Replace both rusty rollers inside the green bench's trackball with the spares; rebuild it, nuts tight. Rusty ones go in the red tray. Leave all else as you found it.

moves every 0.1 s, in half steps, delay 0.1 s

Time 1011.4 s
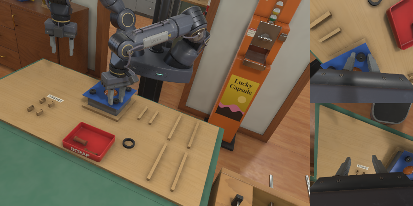C536 R423621477500600500600500503059e423537552 L485639431500600500425500434033e547563477

L502498502500384500500
L502498502500386500500e490496505
L502498502500384500500
L504500500500384500500
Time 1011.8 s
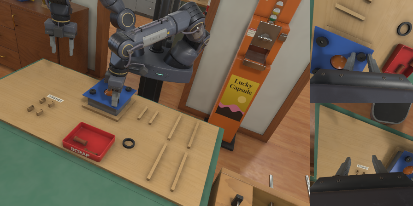C536 R423620477500600500600500503059e423537552 L485639431500600500503500400033e545561479

L502498502500386500500
L502498502500384500500
L502498502500386500500
L502498502500384502500
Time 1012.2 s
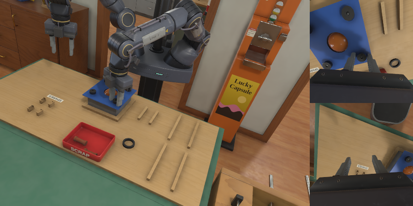C536 R423621477500600500600500503059e423537552 L485639431500600500580500439033e541559482

L502498502500384502500
L504498502500386500500
L504498500500384500500
L502498500500384500500
